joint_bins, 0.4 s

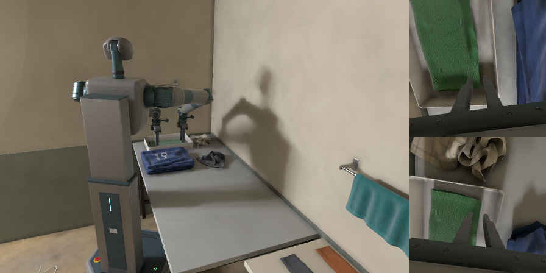R joints 82 28 -115 77 -94 54 -68, 696 -194 71, 9 5 -99, -86 -51 -11, 27. L joints 63 12 -89 87 58 -86 17, 587 -7 70, 9 6 -99, -86 -51 -11, 27. Torso joints 835. Base. Camera -1320 -699 900, 92 15 -36, 16 -99 2

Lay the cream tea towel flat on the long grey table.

134 131 130 134 130 133 129 63 133 130 131 134 132 122 130 62 128 128 128 128
